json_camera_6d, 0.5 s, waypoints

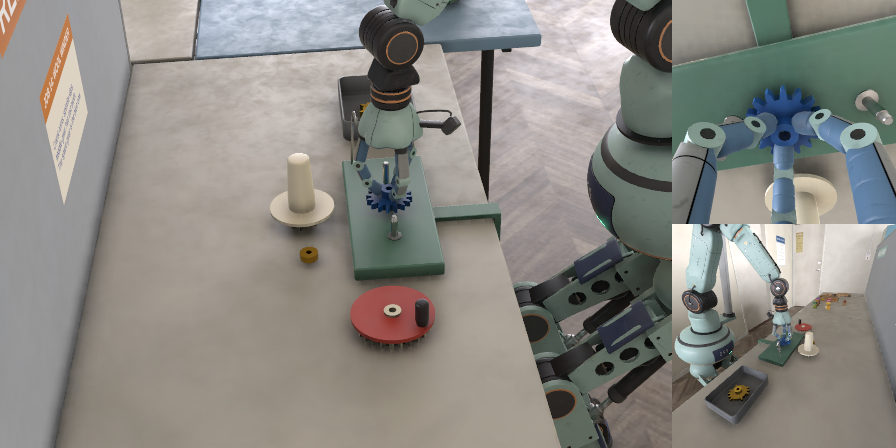R 83 -57 1712, 2 82 58, -62 46 -63, 17, tips 0 -15 146, 14 8 146, -16 9 146. Base. Camera 1004, -5 -81 -58
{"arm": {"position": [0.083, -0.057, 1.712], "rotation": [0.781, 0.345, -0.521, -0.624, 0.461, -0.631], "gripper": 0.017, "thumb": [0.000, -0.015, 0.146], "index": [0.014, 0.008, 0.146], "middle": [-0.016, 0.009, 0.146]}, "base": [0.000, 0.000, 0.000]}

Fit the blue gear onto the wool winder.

{"arm": {"position": [0.084, -0.051, 1.716], "rotation": [0.781, 0.345, -0.521, -0.624, 0.460, -0.631], "gripper": 0.018, "thumb": [0.000, -0.017, 0.146], "index": [0.016, 0.009, 0.146], "middle": [-0.017, 0.009, 0.146]}, "base": [0.000, 0.000, 0.000]}
